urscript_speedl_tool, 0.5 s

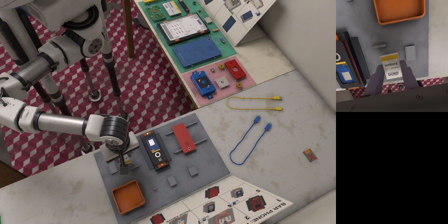R -102 850 280, 1 100 1, -88 1 -48, 33. Camera 910, 6 88 48, 100 -6 0

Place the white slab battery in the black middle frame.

speedl(in_tool([-0.008, -0.195, 0.002, -0.01, 0.01, 0.09]), a=5)
rq_move(184)
